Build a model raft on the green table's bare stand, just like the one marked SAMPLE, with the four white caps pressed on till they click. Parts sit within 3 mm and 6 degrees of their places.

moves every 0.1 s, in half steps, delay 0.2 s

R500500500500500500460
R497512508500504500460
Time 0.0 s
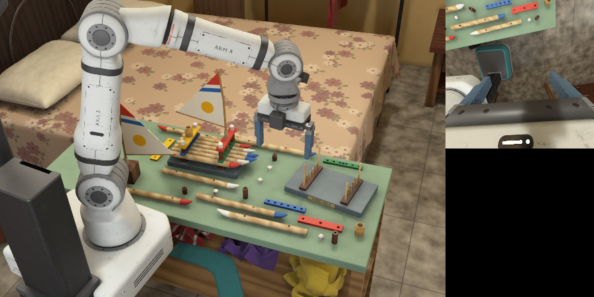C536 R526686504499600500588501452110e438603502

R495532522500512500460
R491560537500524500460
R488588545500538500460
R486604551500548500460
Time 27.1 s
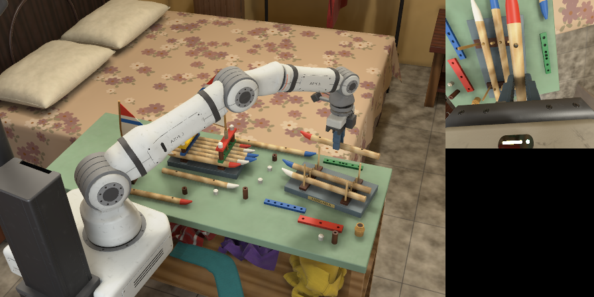C536 R579751592499600500554501584019e500669548

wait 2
R499506498
R498512496502502499500
R499512498
R500510500
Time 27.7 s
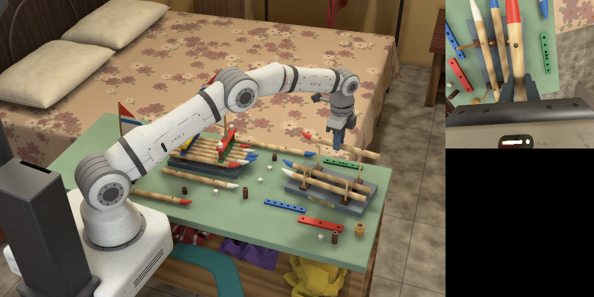C536 R578753592499600500554500584019e500669548

R498512501
R498514501
R500516500
R500522500
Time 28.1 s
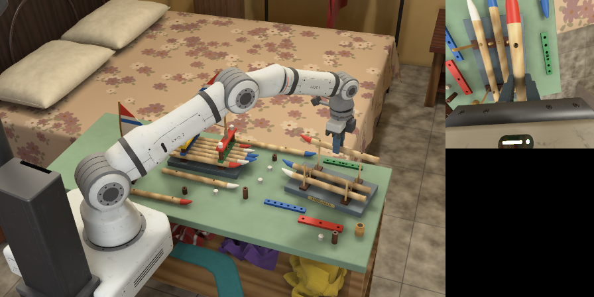C536 R578755592499600500554500584019e501670548

R500524500
R499522498
R499516498
R500510500
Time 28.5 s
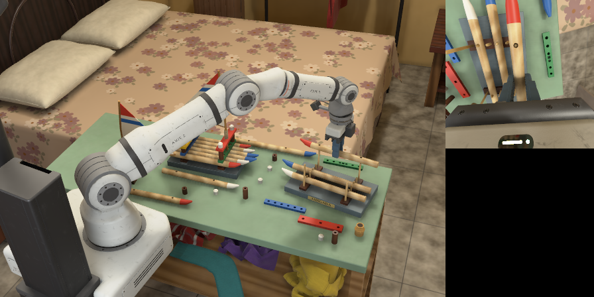C536 R578760592499600500554500584019e501672549

R500504500
hold
hold
hold
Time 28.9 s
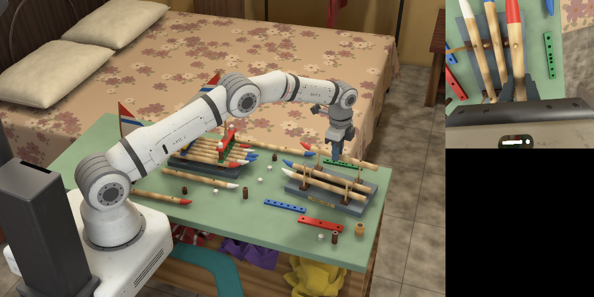C536 R578762592500600500554500584019e502673549

hold
R500516500
R500532500
R499544498
R497546499
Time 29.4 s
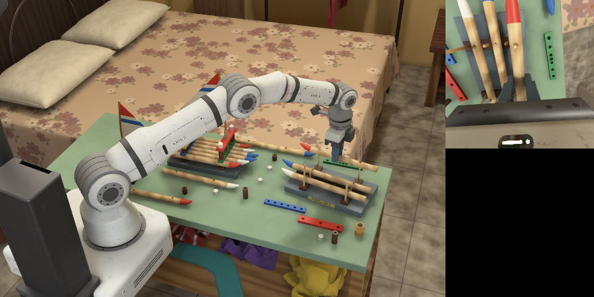C536 R578766592499600500554500584019e502675549

R500544500
R500538500
R500524500
R497512499
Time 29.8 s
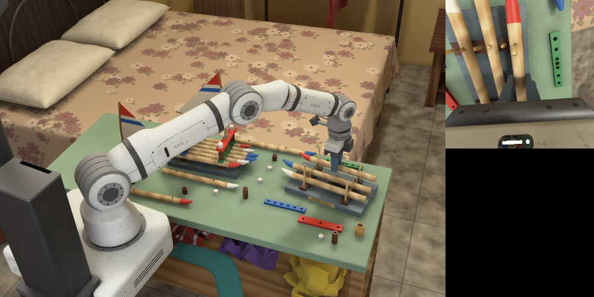C536 R578775592499600500554500584019e503681550

hold
hold
hold
R498500501501500502510
hold
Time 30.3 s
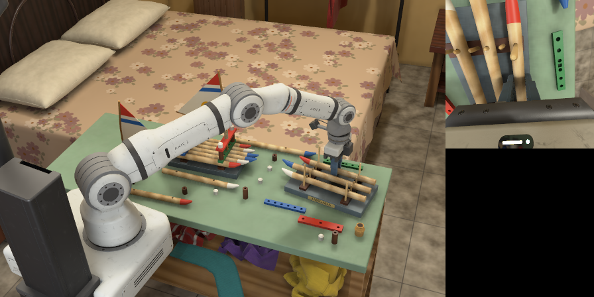C536 R578776591500600500554500584019e503681550

hold
R500500500
R501486497
R502464499
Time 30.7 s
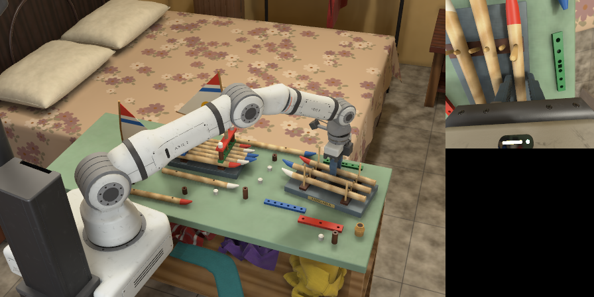C536 R578776592499600501554500584029e503682550

R501446511499498498500
R499442527499496498500
R496444553499494498508
R490450578500490500500
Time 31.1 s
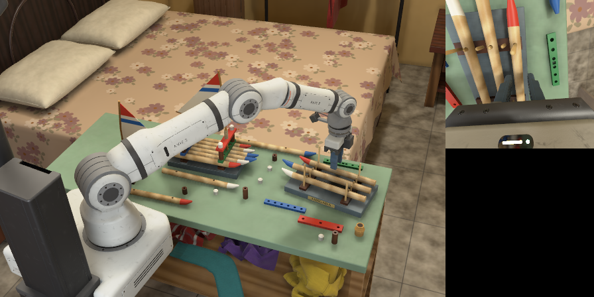C536 R578766594500600500553500585029e502677551

R474464587500490500500
R457482578500492500500
R436498567500492500500
R415508564502492499500
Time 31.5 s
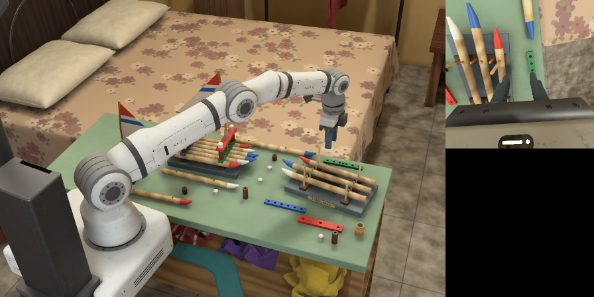C536 R571759613500600500547500588037e498682559

R402516564500494500500
R396520562500494500500
R398526561500494500500
R399528558501496502500
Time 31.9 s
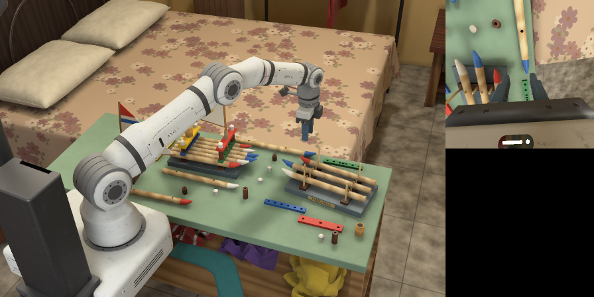C536 R550763626501600500542500591037e488671566

R409530551501496502500
R430536539498496501500
R455534526
R477530513501498502500
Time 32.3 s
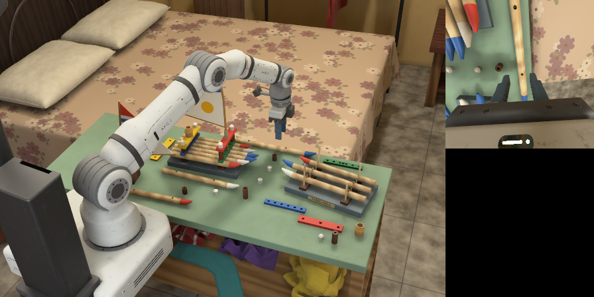C536 R534769636500600500540500592037e479668574

R491524504
R496518500
R498510501
hold
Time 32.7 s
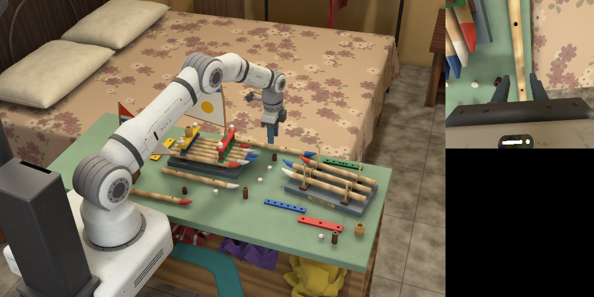C536 R531775638500600500539500592037e478671575

hold
hold
R500514500
R500530500
R500538500
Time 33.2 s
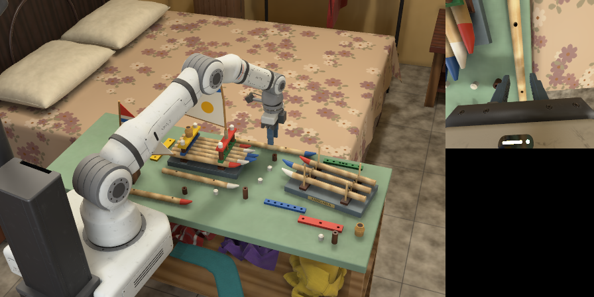C536 R531776638500600500539500592037e479672576

R501532502
R500522500
R500514500
hold
